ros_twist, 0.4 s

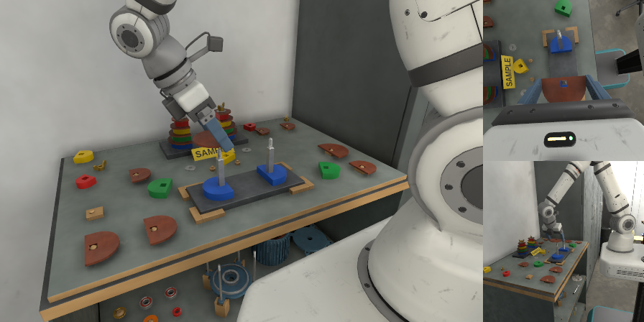R 450 88 157, -4 -50 -87, -100 7 0, 85. Base. Camera -33 296 372, 78 -42 -46, -48 -88 -1

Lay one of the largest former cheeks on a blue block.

twist: {linear: {x: -0.002, y: -0.005, z: -0.033}, angular: {x: 0.00, y: 0.00, z: 0.05}}
gripper: {position: 0.075}
cmd_vel: {linear: {x: 0.000, y: 0.000}, angular: {z: 0.000}}
